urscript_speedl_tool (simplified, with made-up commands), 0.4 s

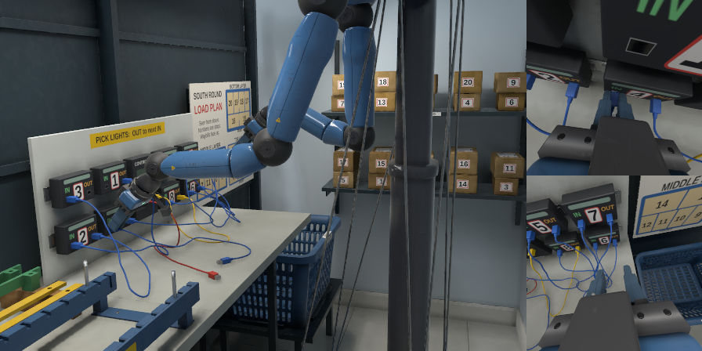R -93 245 1846, -67 71 23, 33 0 94, 34. L -422 391 1389, -63 75 20, 31 1 95, 15. Base. Camera 495, 0 19 98, 100 3 0

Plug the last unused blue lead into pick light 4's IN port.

right: speedl(in_tool([0.000, 0.000, 0.000, 0.00, 0.00, 0.00]), a=5)
right: rq_move(163)
left: speedl(in_tool([0.004, -0.003, 0.002, -0.04, -0.02, 0.05]), a=5)
left: rq_move(255)
set_base([0.000, 0.000, 0.000])
